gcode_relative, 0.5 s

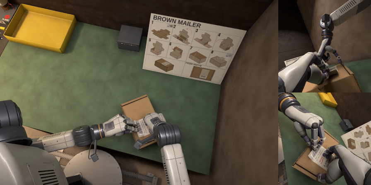R 472 67 986, -1 -22 -98, 4 98 -22, 58, tips 15 9 124, 23 83 125, 6 82 125, -10 40 66, -21 39 59. L 411 100 995, 73 -27 -63, -66 -7 -74, 0, tips 15 -36 124, 23 -47 125, 6 -49 124, -10 -43 57, -22 -41 51. Base. Camera 357 -27 1871, 15 29 -94, 90 -43 1

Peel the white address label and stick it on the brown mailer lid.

T1 G91 G1 X0.1 Y-0.1 Z0.5 A-0.4 B-0.1 C0.0 S62.7
T1 M100 (index) 0.8 1.4 1.4
T1 M100 (middle) -0.3 2.2 0.4
T2 G91 G1 X0.0 Y0.0 Z0.0 A0.0 B0.0 C0.0 S19.3
T2 M100 (thumb) -2.5 20.6 2.2
T2 M100 (index) 2.2 -22.0 2.1
T2 M100 (middle) 1.2 -17.4 1.9
T2 M100 (ring) 0.1 1.2 2.1
T2 M100 (little) -0.5 0.9 1.9
